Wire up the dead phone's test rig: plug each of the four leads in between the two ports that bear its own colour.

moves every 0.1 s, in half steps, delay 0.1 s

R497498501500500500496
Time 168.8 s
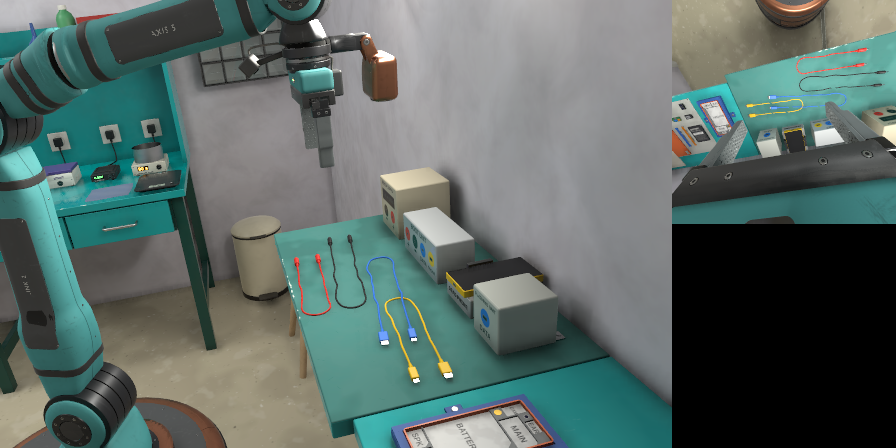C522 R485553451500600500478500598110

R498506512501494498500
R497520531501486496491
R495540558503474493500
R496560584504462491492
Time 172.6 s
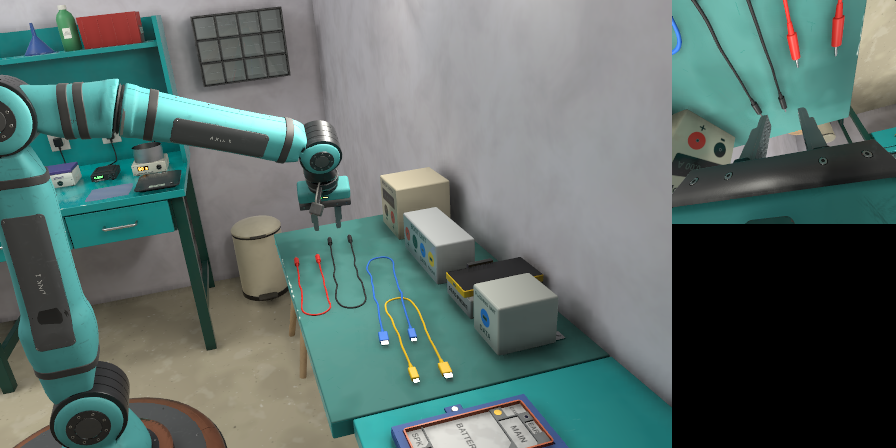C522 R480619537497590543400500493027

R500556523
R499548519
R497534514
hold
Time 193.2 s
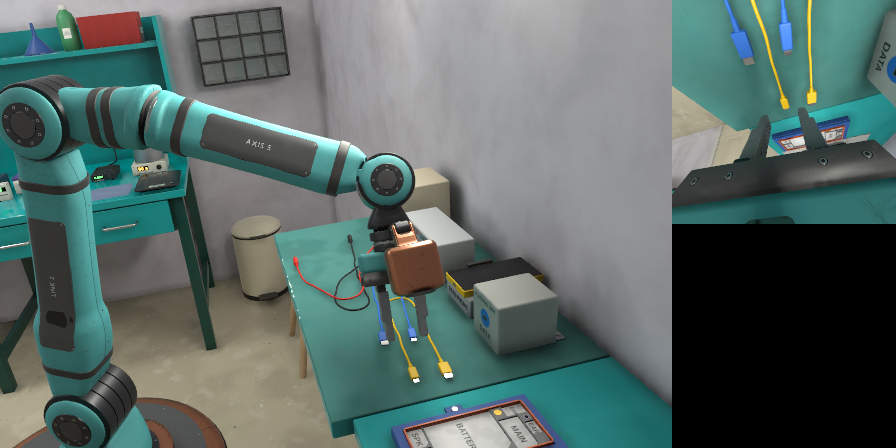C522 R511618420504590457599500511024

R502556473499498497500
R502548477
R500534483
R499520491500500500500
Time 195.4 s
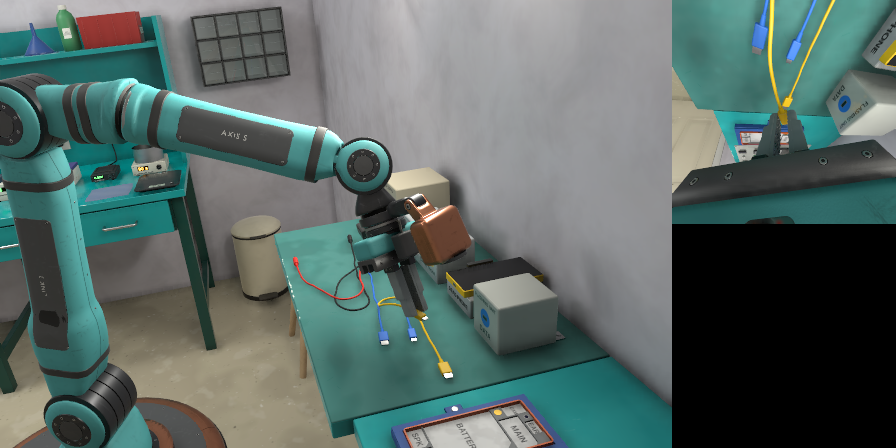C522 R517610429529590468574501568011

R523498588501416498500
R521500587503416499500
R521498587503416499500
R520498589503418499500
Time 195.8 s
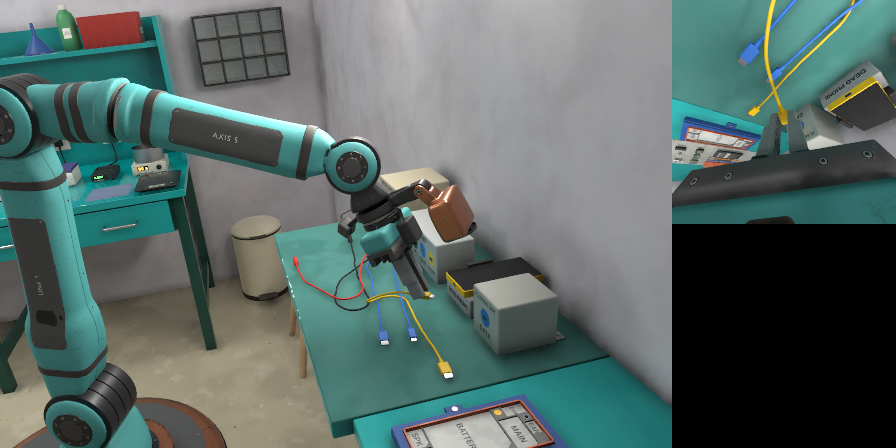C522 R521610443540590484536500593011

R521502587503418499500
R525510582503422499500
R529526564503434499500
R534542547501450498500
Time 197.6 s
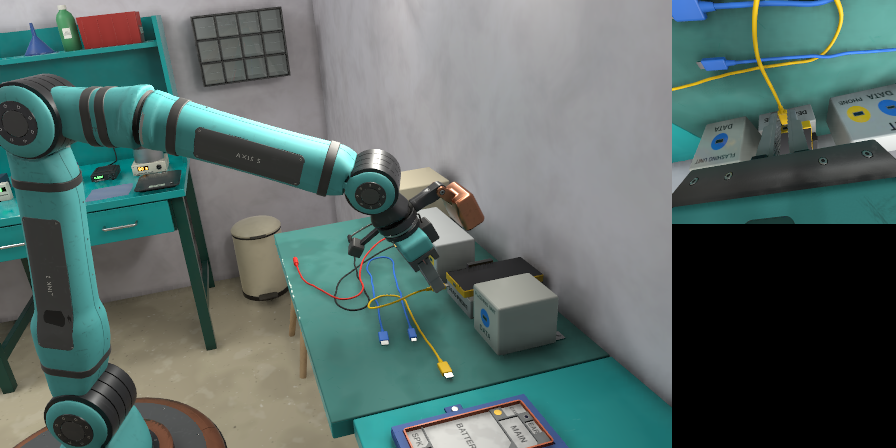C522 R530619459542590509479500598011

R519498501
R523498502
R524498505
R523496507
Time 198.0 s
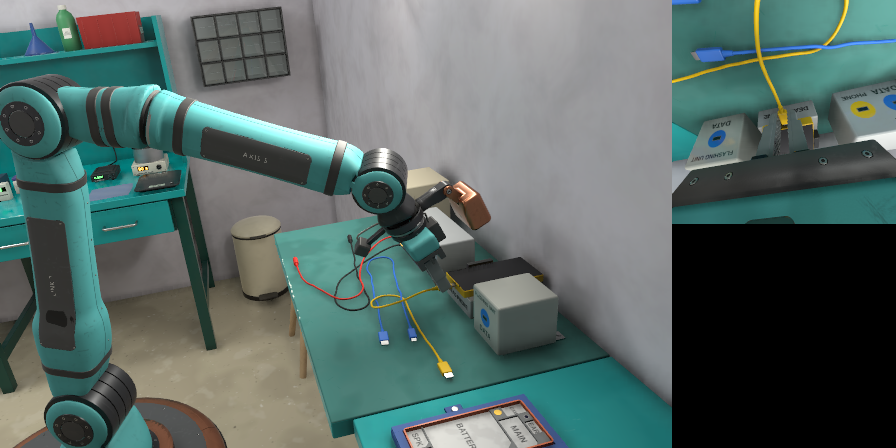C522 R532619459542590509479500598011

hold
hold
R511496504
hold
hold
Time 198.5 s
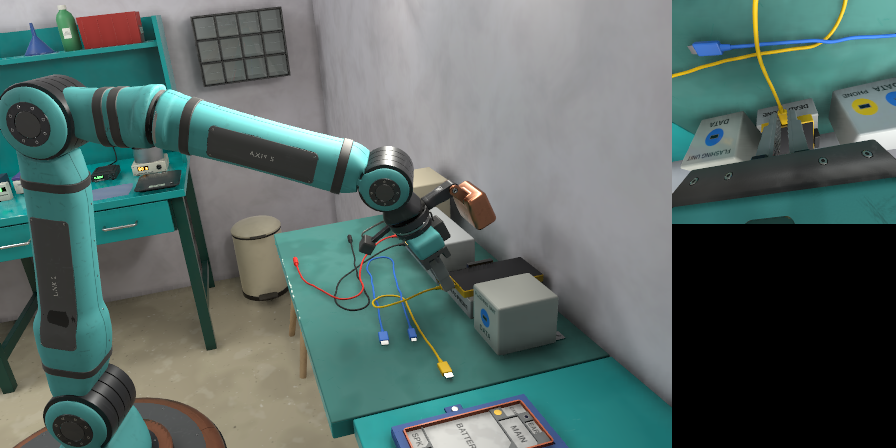C522 R534619459540591509479500598011

R506498502
R499498502
R497498501
R496496500501500496500
hold
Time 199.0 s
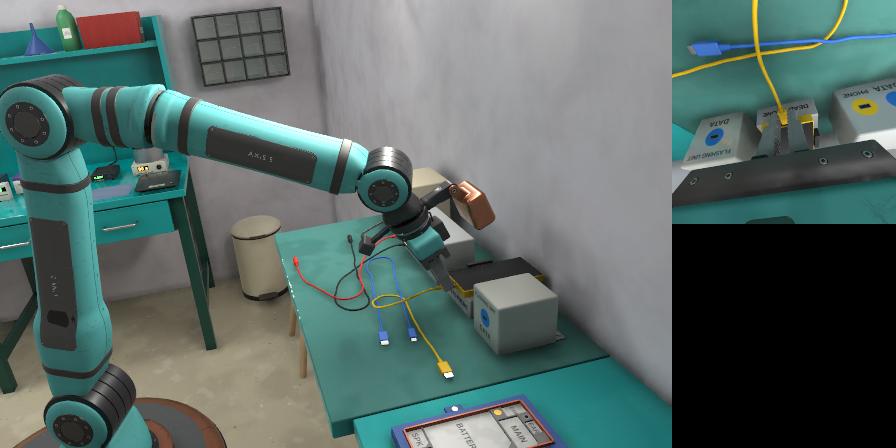C522 R534619459541591509479500598011

hold
hold
R497496501500500500514
hold
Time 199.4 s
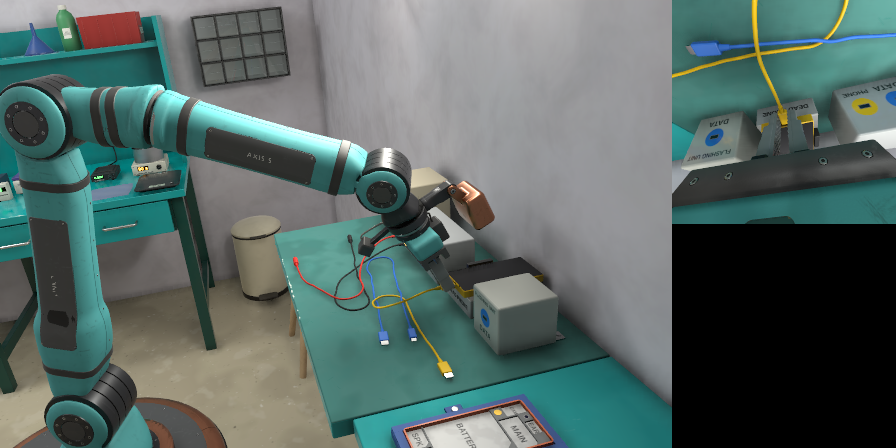C522 R534619459542590510479500598017

hold
hold
R497498501
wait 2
R490478498501506498500
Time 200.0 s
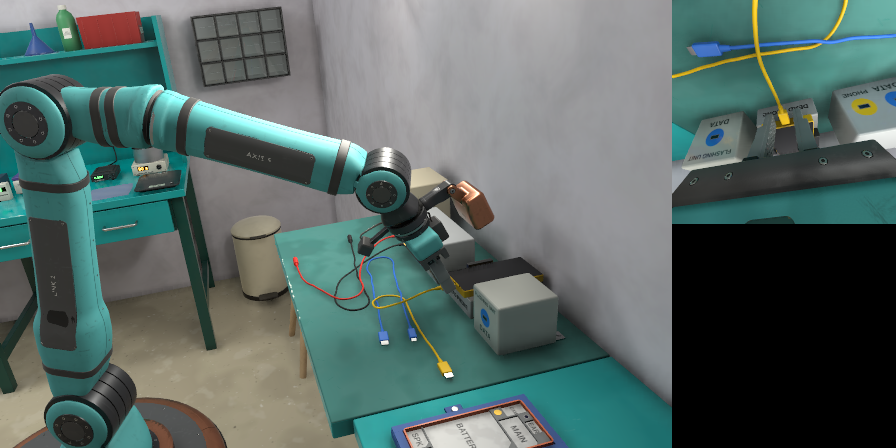C522 R533619459542590510479499598025

R481458493500514500500
R474446479500532500500
R473450464500550500504
R478464451498564499500
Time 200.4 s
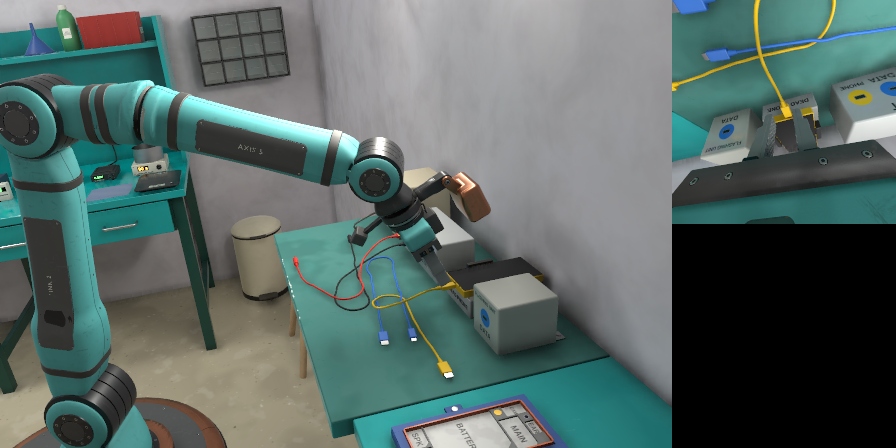C522 R531613457542590506489499599025

R485480443498572499500
R489492438498574499500
R490496436498576499504
R488496436498576499500
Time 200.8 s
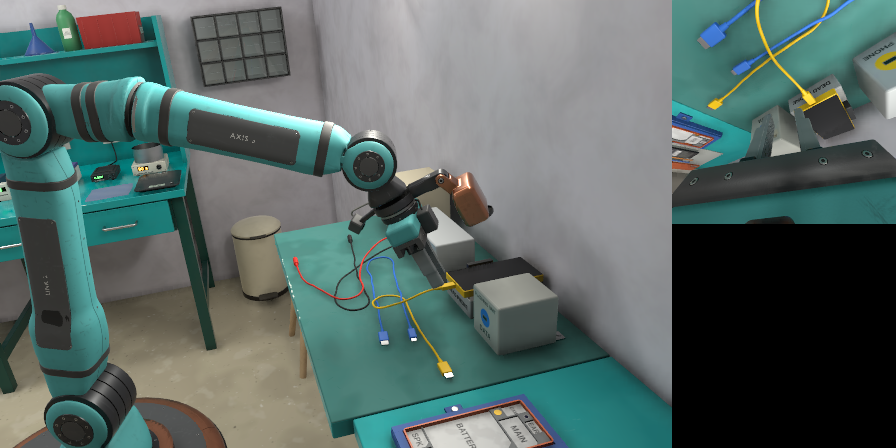C522 R529610448541590489527499596033

R487496437500576500500
R487498437500576500500
R485498437500578500504
R485498437497578501500
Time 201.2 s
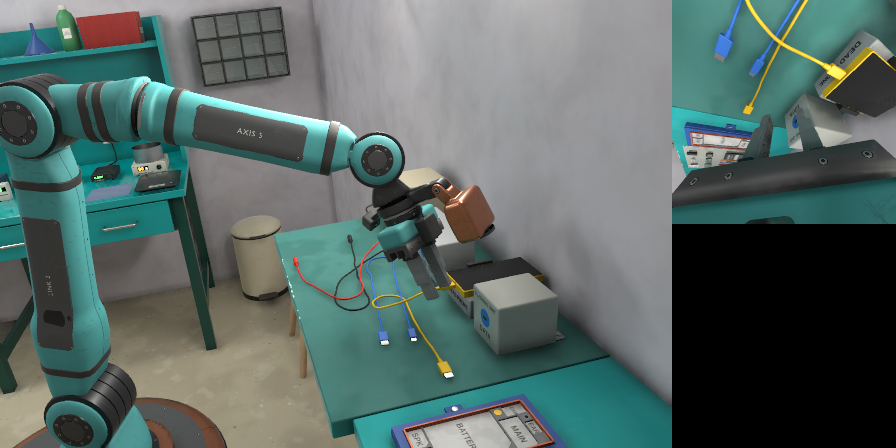C522 R527610437532591472568499573037

R485498439497578501500
R484502441497576501500
R485510443497574501500
R486522452499564502500
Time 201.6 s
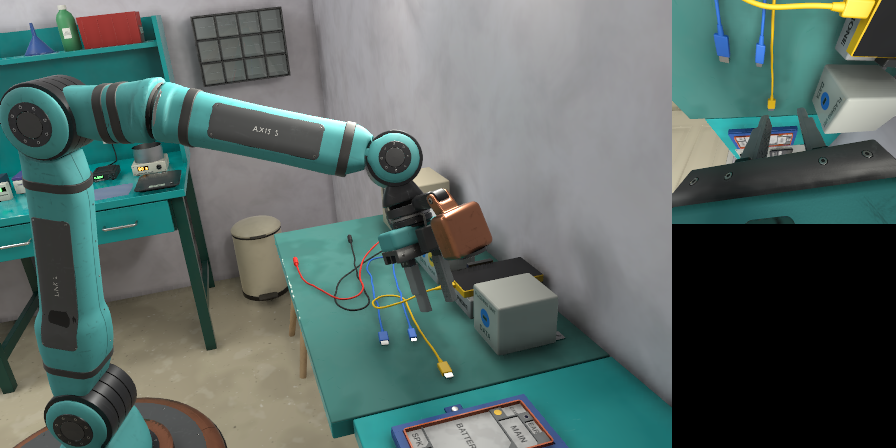C522 R525611428519591462590499543037

R491532462500554500503
R494532476500538500500
R496524488500524500500
R496514494
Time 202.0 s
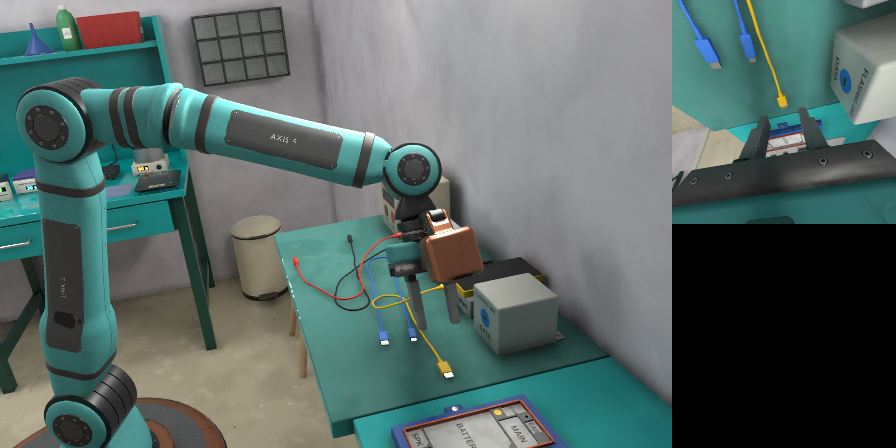C522 R524616422507591458599499514040

R497506497499506502500
hold
hold
hold
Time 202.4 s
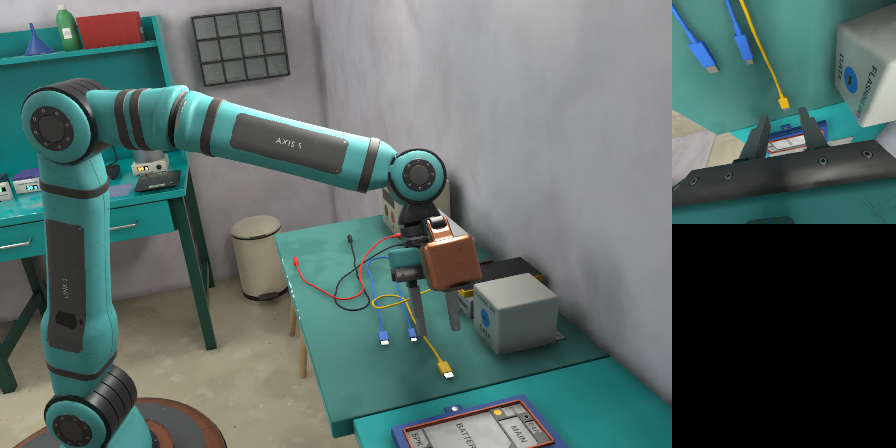C522 R524617422505591458599500512040

R497498501
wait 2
R498516493499498497492
R499536485499496497487
R500552477500494500500
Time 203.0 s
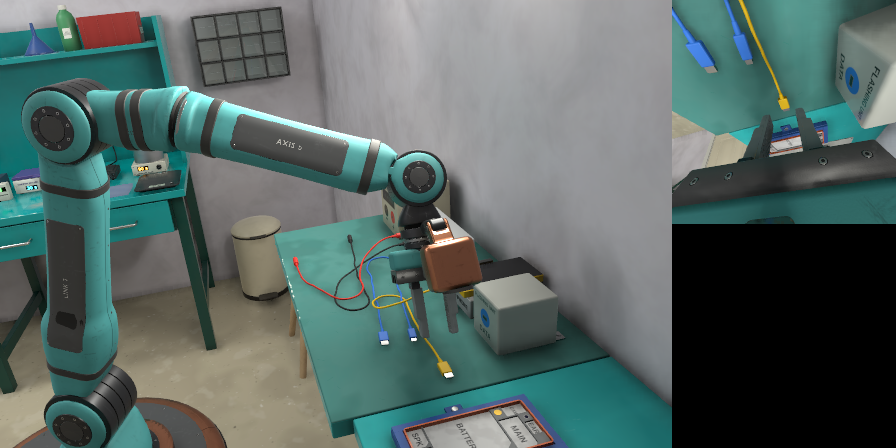C522 R524620421506590458599500512027

R501556475500494500500
R500548478500494500500
R499534485
R499518491
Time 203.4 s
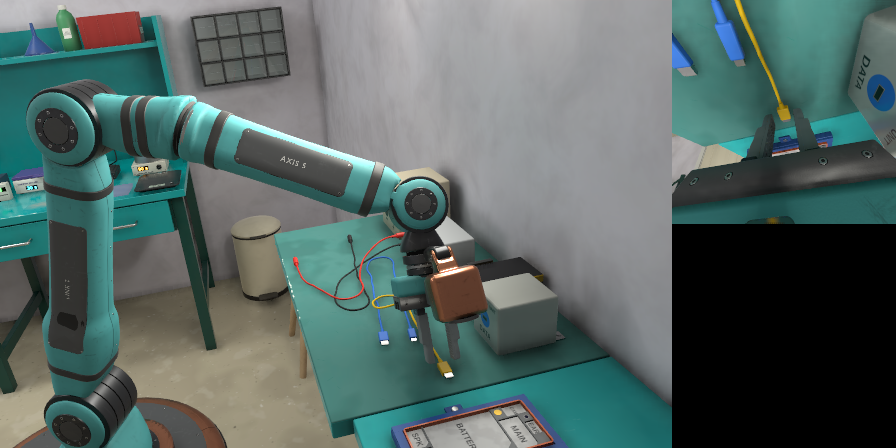C522 R524627417507591458599500515027

hold
hold
R497498501500500500473
hold
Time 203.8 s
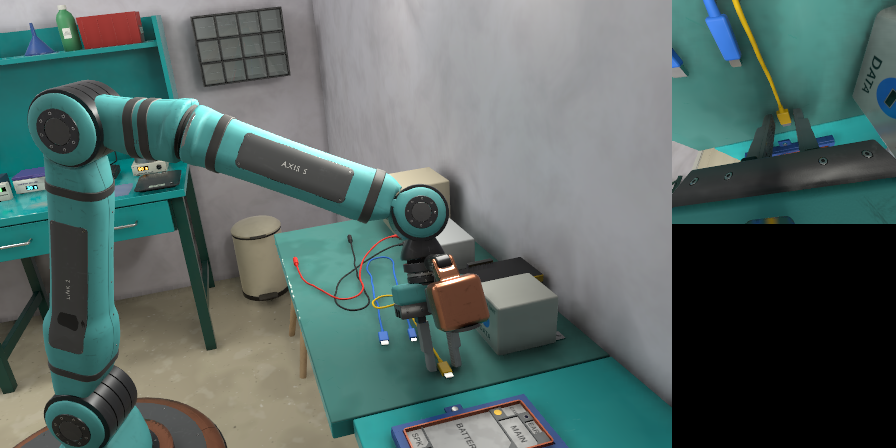C522 R524629416507590458599500516017

hold
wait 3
R499472502500496500500
R499446502500488500500
R498408510501476498500
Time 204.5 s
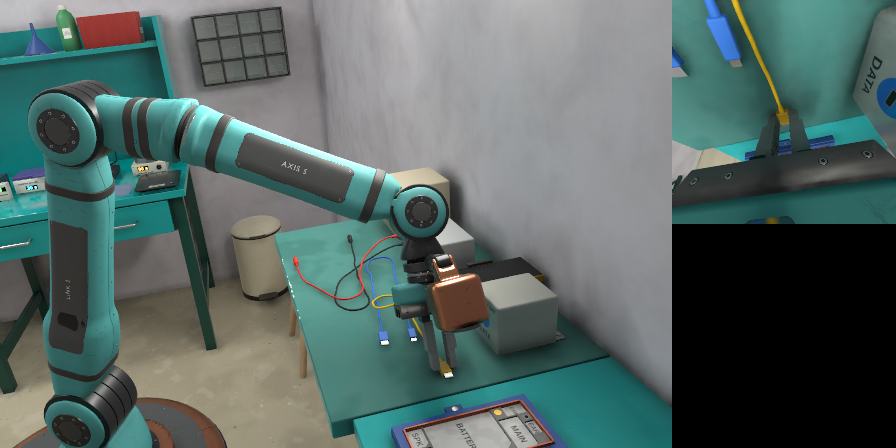C522 R524629416507591458599500516015

R499388525501464498500
R495404558499448497500
R493434592498434499500
R490468618498424499500
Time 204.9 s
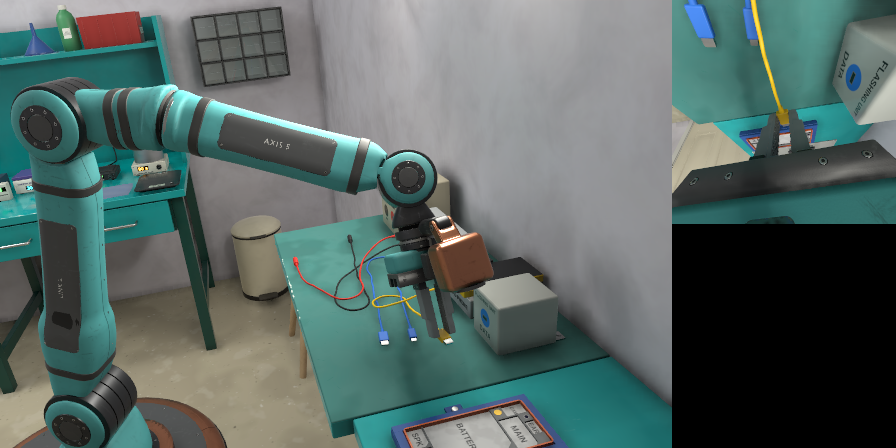C522 R524614420514591460594500533015

R489484631500420500500
R487494636503418499500
R486496640503418499500
R483498641503418499500
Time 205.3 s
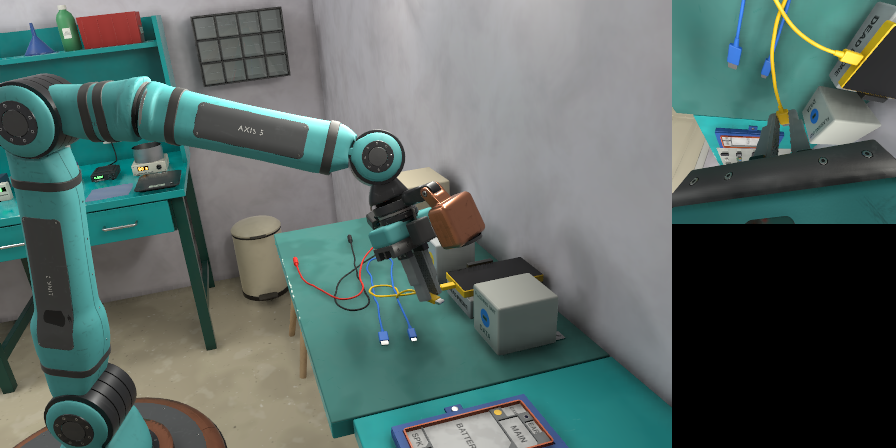C522 R523610441531590471568500573015

R483498641502418501500
R483500641502418501500
R483500641503418499500
R487504638503418499500
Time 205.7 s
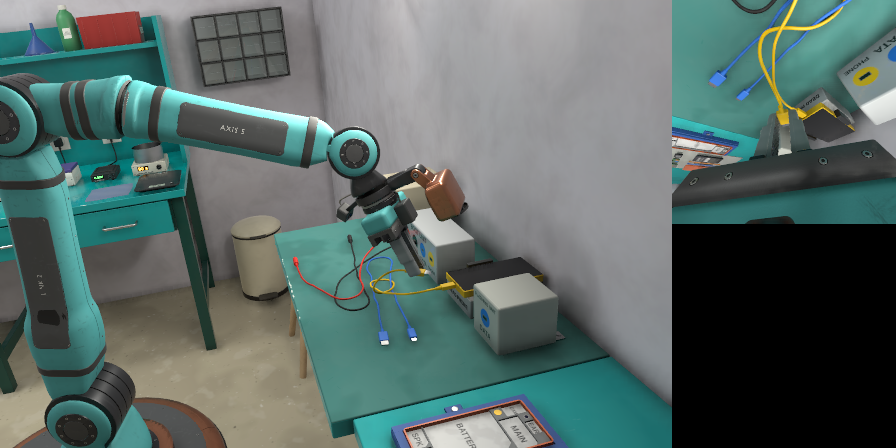C522 R520610464541591487529500596015

R491514627503422499500
R506530598502436501500
R518544566502454501500
R523544536502472501500
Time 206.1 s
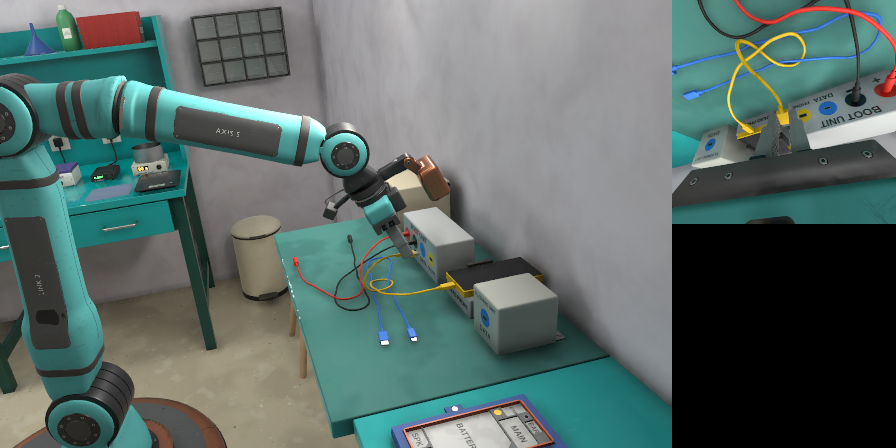C522 R520613483542590504489500599015

R519536518502484501500
R510520508501492498500
hold
hold
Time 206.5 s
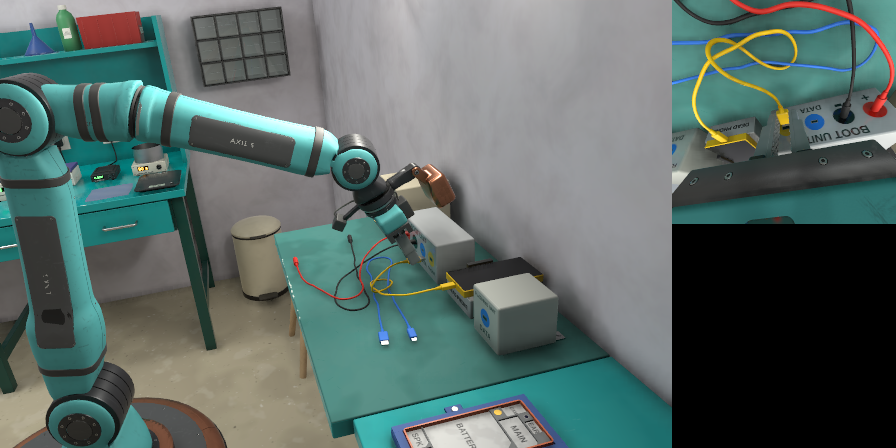C522 R523619486542590509479500598015

R500500500
hold
hold
hold
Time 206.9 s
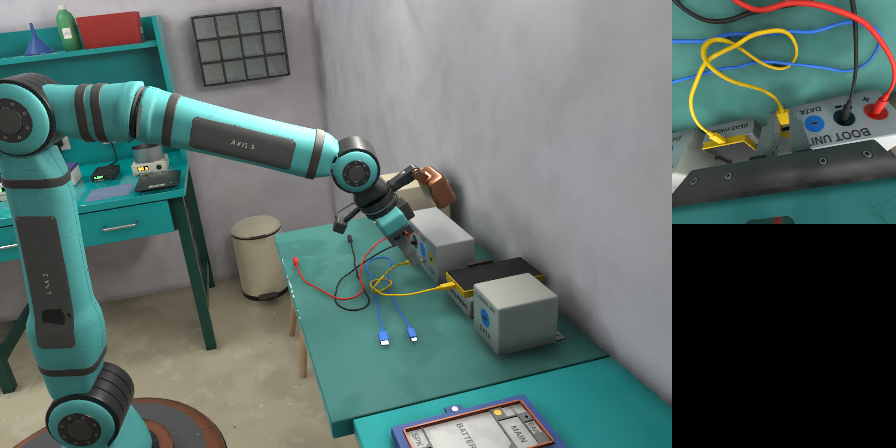C522 R523619486542590509479500598015

hold
hold
R498498499
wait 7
R505496498
R513496499
R517498500
R516498502
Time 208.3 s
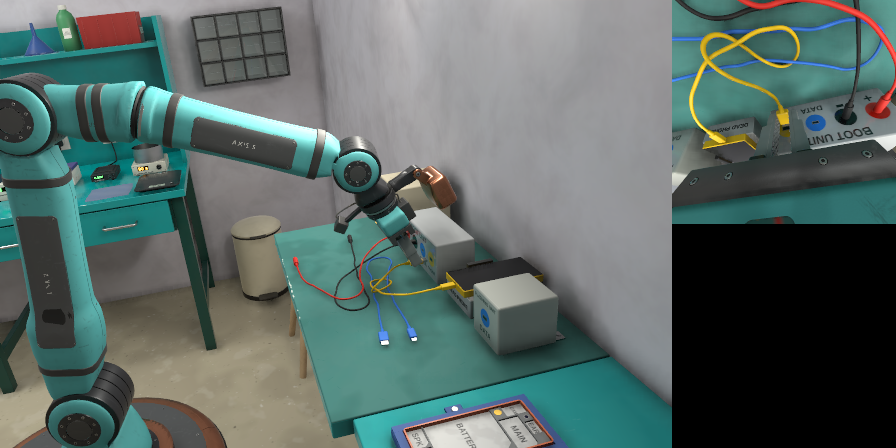C522 R524619486542590509479500598015

R518496503
R522496504
R524498505
R524498505
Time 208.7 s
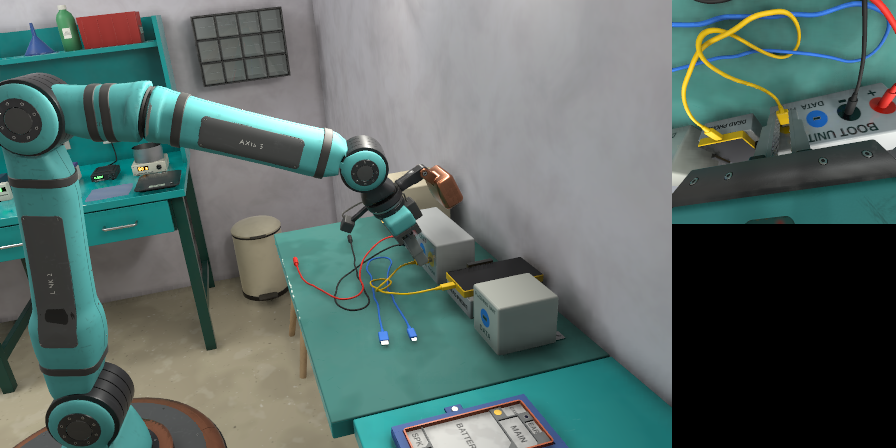C522 R527619486541591509479500598015

hold
R514498503
hold
hold
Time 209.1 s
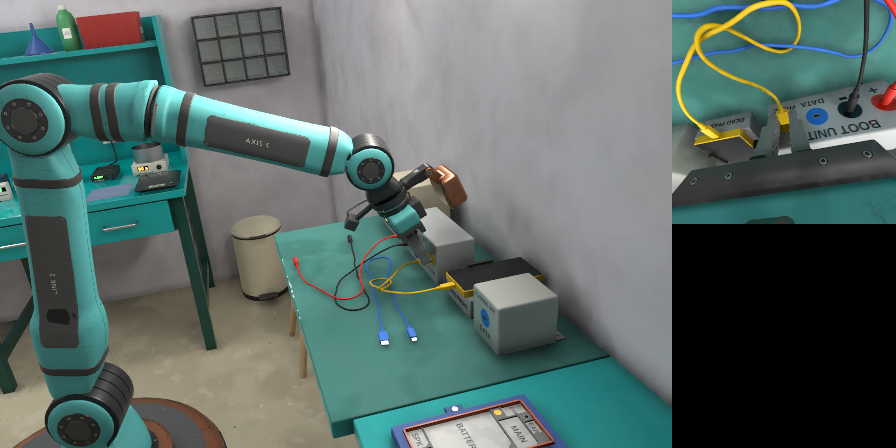C522 R528619486540591509479500598015

R508498501
R502498501
R498498499
R496498499501500496500
hold
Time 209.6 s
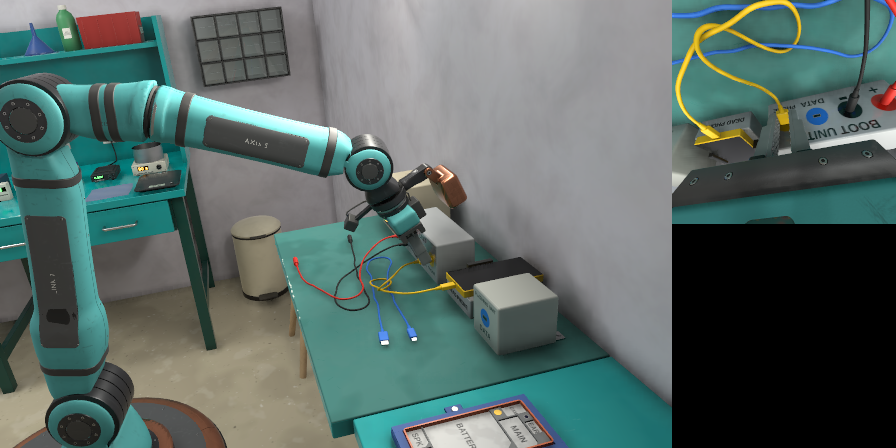C522 R528619486541591509479500598015

hold
hold
R498498499500500500514
hold
hold
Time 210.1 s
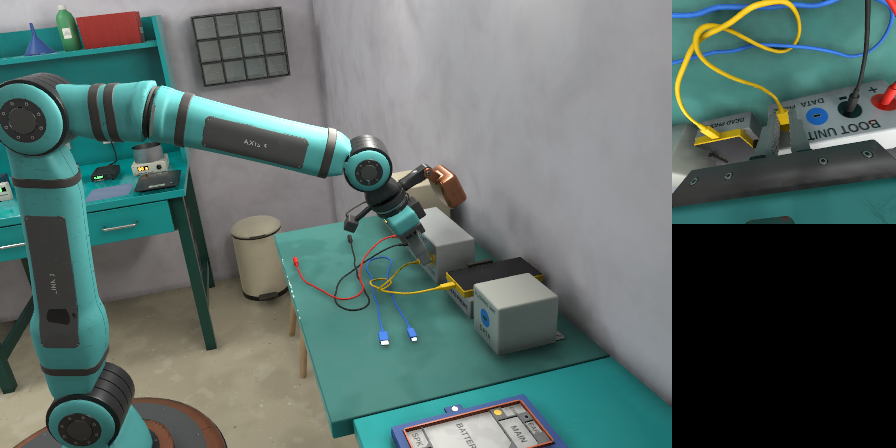C522 R528619486541591510479499598028

hold
R497496501
hold
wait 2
R490478498500494496500
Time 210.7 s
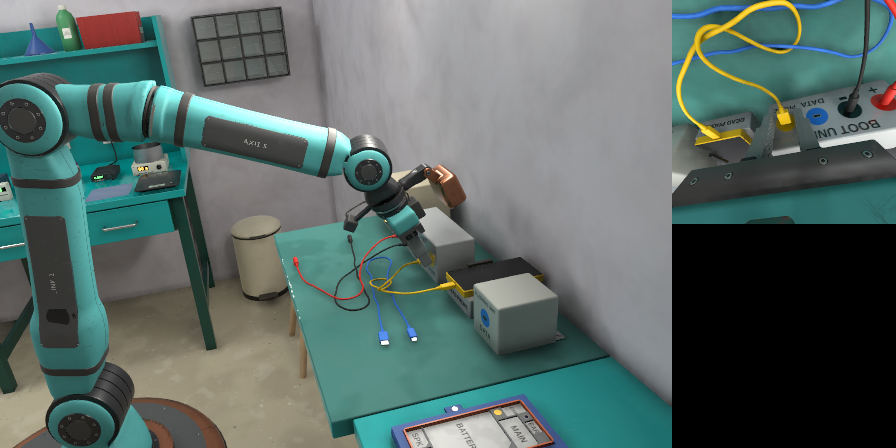C522 R528619486541591510479499598029

R480458501500486494500
R463446520503468493500
R449448545503452493504
R439464571503438493500
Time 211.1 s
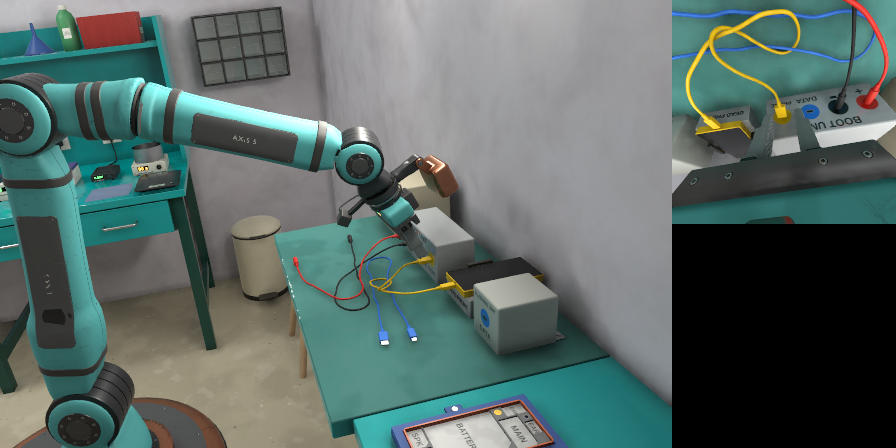C522 R523612488543589516465500594033

R437478589505430493500
R433490599505426493500
R434494603507424494503
R432496603506424496500
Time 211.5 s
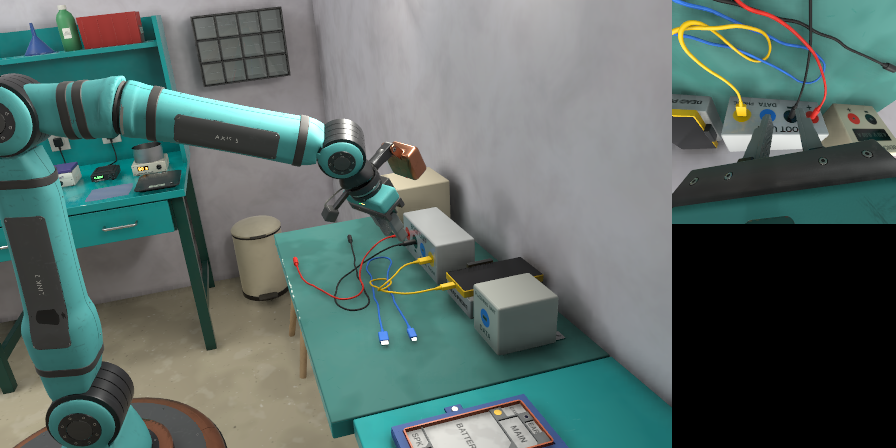C522 R513610503536587533432500573036

R430498602508422496500
R430498602508422496500
R428498601507422498504
R431504598507424498500
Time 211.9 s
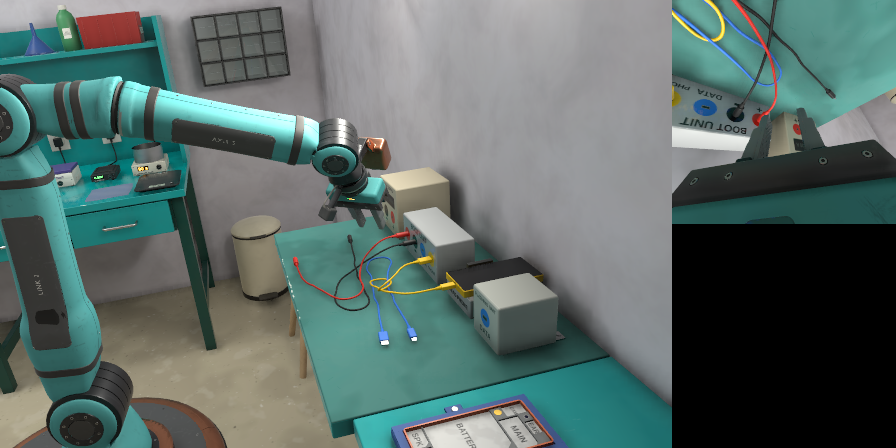C522 R502610519521585548408500539040

R436514591509426499500
R450528577511436500500
R463538559510448502500
R478536537508464501500
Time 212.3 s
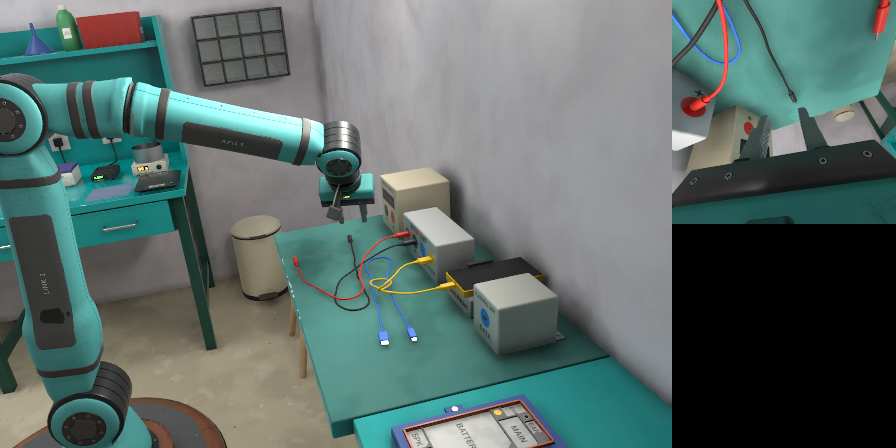C522 R494614532502583556400500503040

R488528521506476502500
R494516511
R496508505
hold
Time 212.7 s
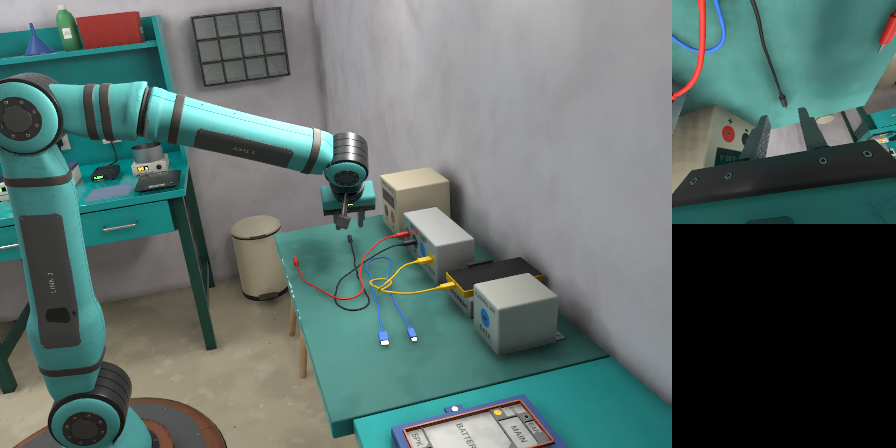C522 R492618535495582558400500493040

R497502501500498500500
hold
hold
hold
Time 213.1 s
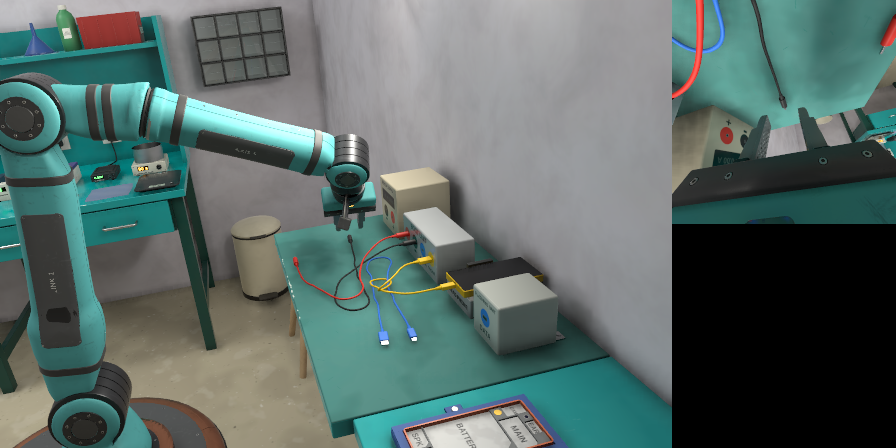C522 R492618535495582558400500492040

hold
R498514510500500500490
R498530523501502498482
R496546533
R496550535
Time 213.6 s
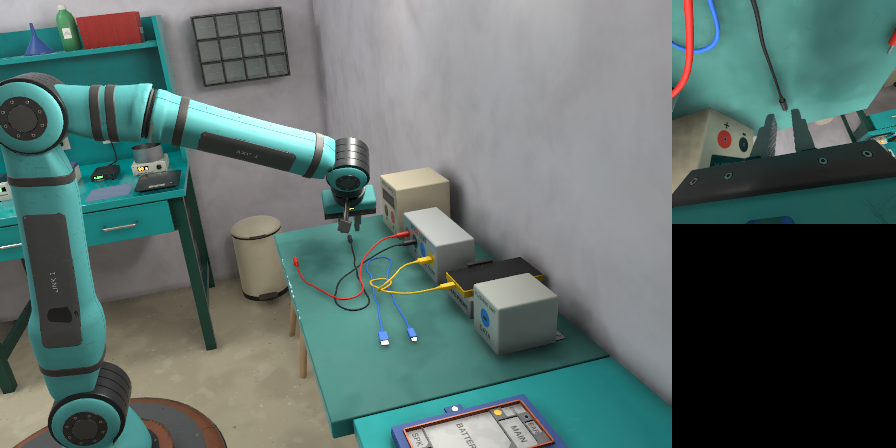C522 R492621537495581558400500492022

R496542528
R497530520
R498518512
hold
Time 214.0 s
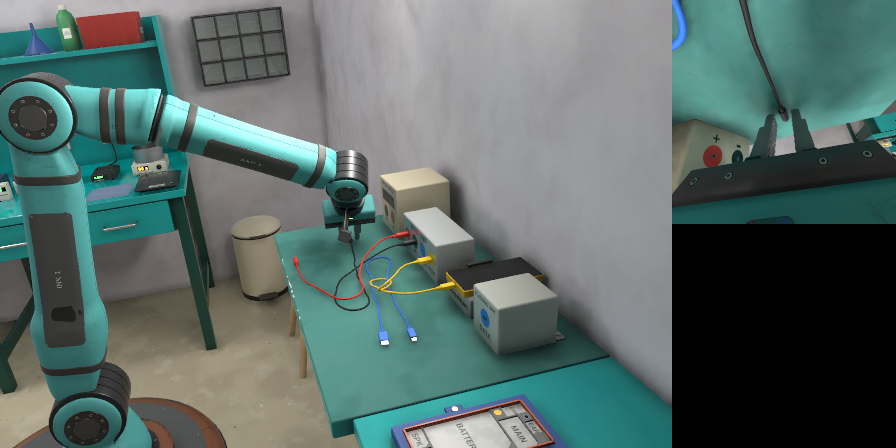C522 R492628542496581558400500493022

hold
R498498499500500500478
hold
hold
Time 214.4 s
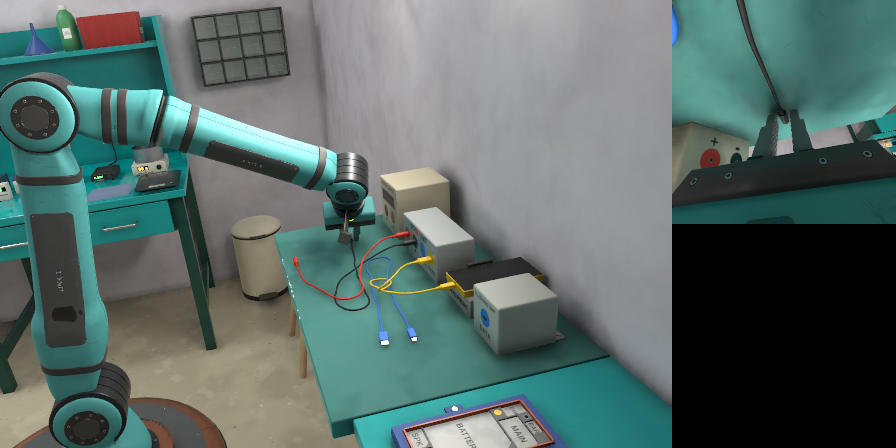C522 R492629542496581558400500493010

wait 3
R500474500500504500500
R502446501500512500500
R503408503500526500500
R506390507500538500500
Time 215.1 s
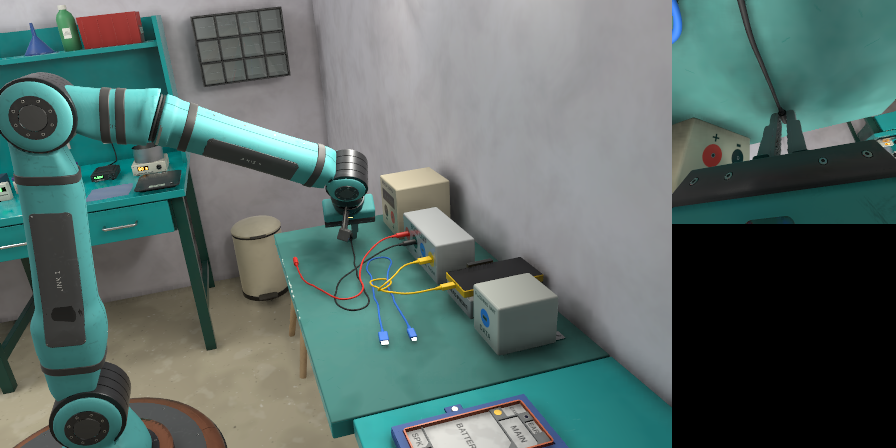C522 R492624542498582558400500496009

R511404517501556498500
R516438525501568498500
R518468532501578498500
R519486535501580498500
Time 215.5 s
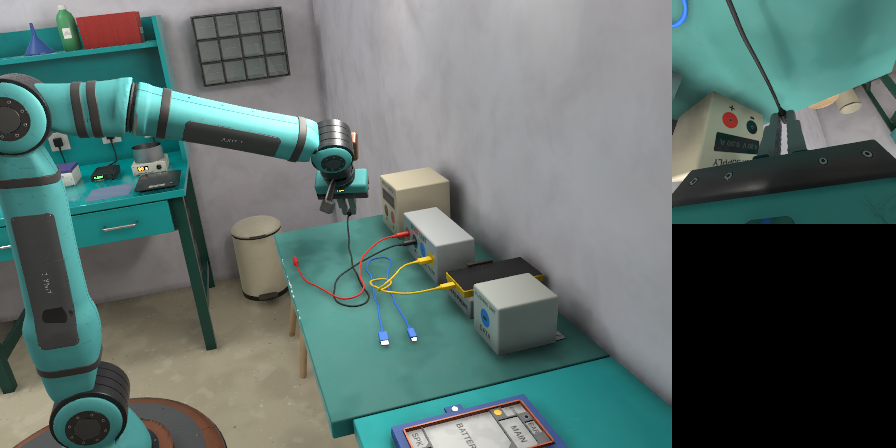C522 R494611544512582556402500521009

R519494535501582498500
R517496534501580498500
R516496532501578498500
R515496529501574496500
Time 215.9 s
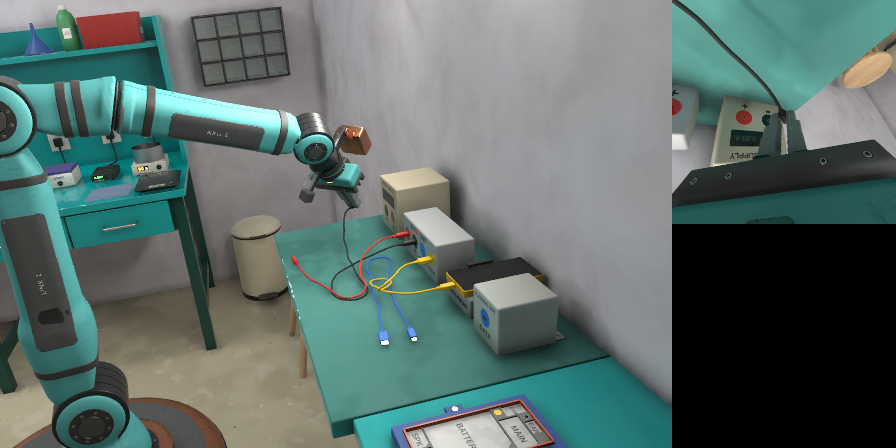C522 R498610550537582543425500566009

R515500527501570496500
R518504526501570498500
R521514523501566498500
R529532519501554498500
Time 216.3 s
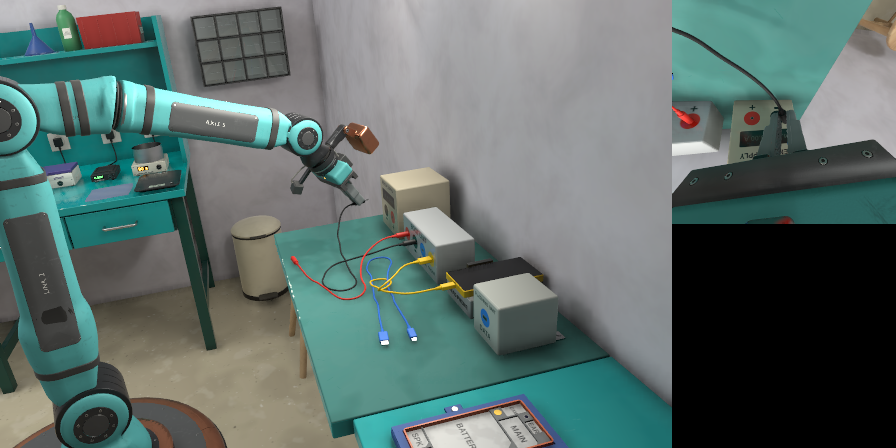C522 R500611555552582525456500590009

R533544515501540498500
R529542509500526500500
R520530503500516500500
hold
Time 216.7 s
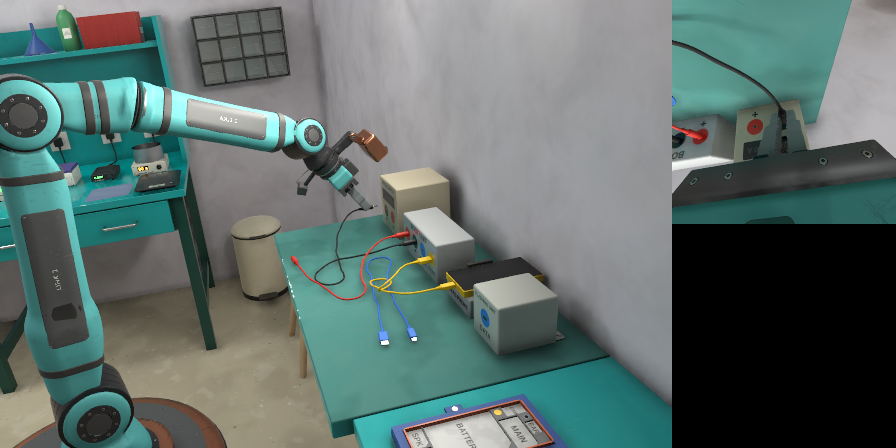C522 R505617557556582514475500597009

hold
hold
hold
hold
R499498497
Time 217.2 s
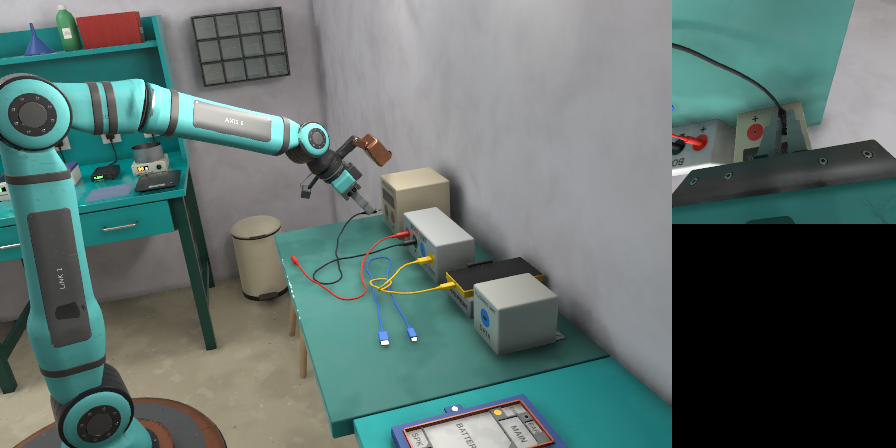C522 R506619557557582512478501598009

hold
R500498496
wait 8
R505498493
R512498490
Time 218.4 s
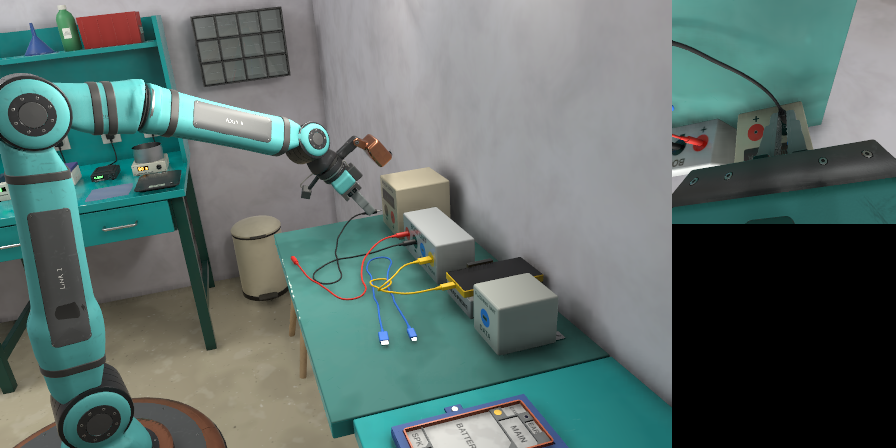C522 R506619557557582512478501598009

R518498492
R520496497
R523496500
R525496503
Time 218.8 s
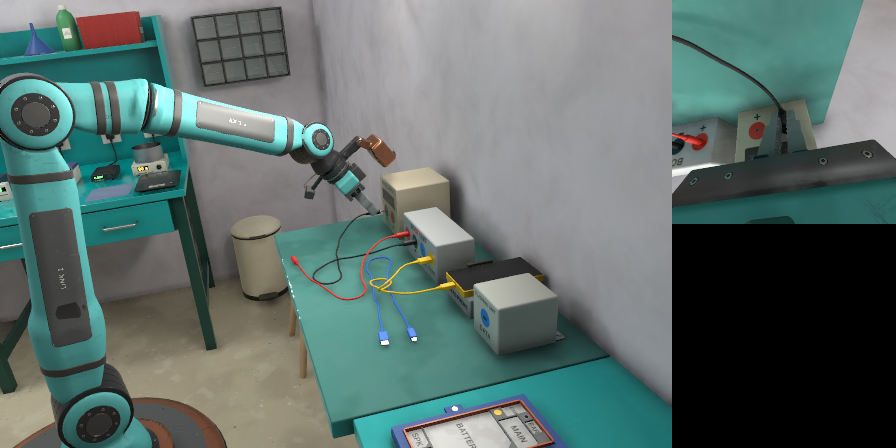C522 R509619556556582512478500598009

R526496504
R528496504
hold
R520498503
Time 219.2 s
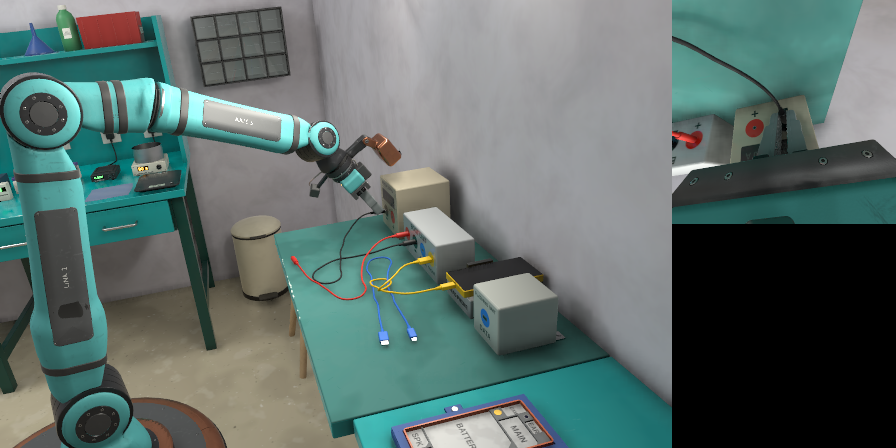C522 R511619557555583512478500598009

hold
hold
R506498500
R501498498
R499498497
